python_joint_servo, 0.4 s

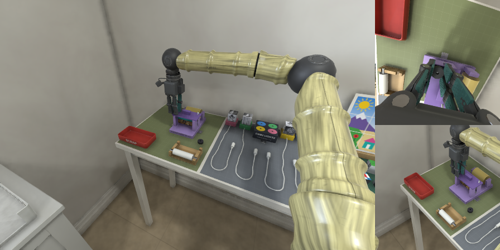R joints 118 46 68 92 109 88 4, 796 -282 115, 0 0 -100, 60 -80 0, 23. Torso joints 449. Base. Head -25 34. Camera 131 -38 497, 75 -35 -56, -42 -91 0
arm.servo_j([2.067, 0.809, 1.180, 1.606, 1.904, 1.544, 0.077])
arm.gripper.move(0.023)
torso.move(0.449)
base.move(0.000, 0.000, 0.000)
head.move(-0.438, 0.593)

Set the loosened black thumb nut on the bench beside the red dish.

arm.servo_j([2.035, 0.818, 1.229, 1.606, 1.881, 1.569, -0.375])
arm.gripper.move(0.000)
head.move(-0.436, 0.594)
